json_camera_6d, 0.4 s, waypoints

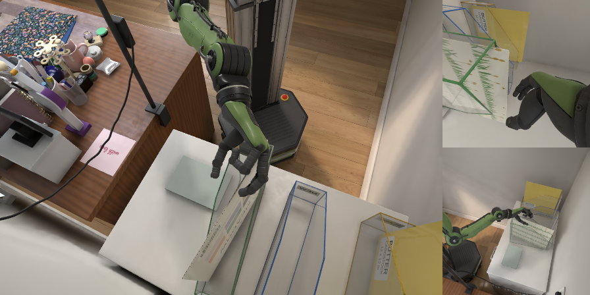R 17 60 489, -45 89 8, 81 44 -39, 49, tips 15 15 125, 24 79 126, 7 79 126, -10 40 66. Camera 794, -8 -45 -89
{"arm": {"position": [0.017, 0.060, 0.489], "rotation": [0.384, 0.116, 0.916, 0.807, 0.440, -0.394], "gripper": 0.049, "thumb": [0.015, 0.015, 0.125], "index": [0.024, 0.079, 0.126], "middle": [0.007, 0.079, 0.126], "ring": [-0.010, 0.040, 0.066]}}

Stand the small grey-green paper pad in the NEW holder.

{"arm": {"position": [-0.039, 0.059, 0.494], "rotation": [0.741, 0.073, 0.667, 0.549, 0.505, -0.666], "gripper": 0.096, "thumb": [0.015, -0.010, 0.125], "index": [0.024, 0.103, 0.126], "middle": [0.007, 0.104, 0.126], "ring": [-0.010, 0.041, 0.065]}}
